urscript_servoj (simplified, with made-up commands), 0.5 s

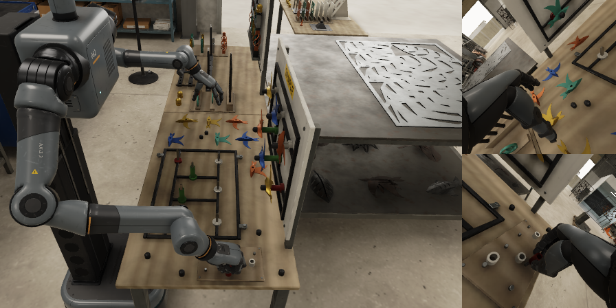R joints -6 47 -18 95 40 -35 8, 515 -390 39, 5 2 -100, 98 17 6, 11, tips 17 32 123, 25 60 125, 6 60 124, -13 40 62. L joints -28 43 7 125 43 -57 1, 414 402 152, -1 0 -100, -99 16 1, 96, tips 17 13 122, 29 -106 123, 6 -107 125, -18 -107 121. Torso joints 774. Base. Camera 485 -966 913, 3 79 -62, 100 -1 4
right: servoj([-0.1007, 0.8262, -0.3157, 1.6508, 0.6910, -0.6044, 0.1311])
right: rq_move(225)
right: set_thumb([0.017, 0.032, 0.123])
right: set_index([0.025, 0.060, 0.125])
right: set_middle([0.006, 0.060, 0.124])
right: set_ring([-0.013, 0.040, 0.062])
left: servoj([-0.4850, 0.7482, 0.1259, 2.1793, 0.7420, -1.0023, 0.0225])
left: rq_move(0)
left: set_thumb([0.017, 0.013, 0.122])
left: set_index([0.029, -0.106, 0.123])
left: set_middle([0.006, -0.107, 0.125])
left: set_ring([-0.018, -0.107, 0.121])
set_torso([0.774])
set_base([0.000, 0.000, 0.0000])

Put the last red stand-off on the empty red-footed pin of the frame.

right: servoj([-0.1807, 0.8208, -0.2863, 1.8497, 0.5735, -0.7065, 0.2315])
right: rq_move(255)
right: set_thumb([0.018, 0.042, 0.120])
right: set_index([0.024, 0.053, 0.123])
right: set_middle([0.006, 0.055, 0.123])
right: set_ring([-0.013, 0.041, 0.058])
left: servoj([-0.4859, 0.7484, 0.1271, 2.1788, 0.7439, -1.0014, 0.0211])
set_base([0.000, 0.000, 0.0002])
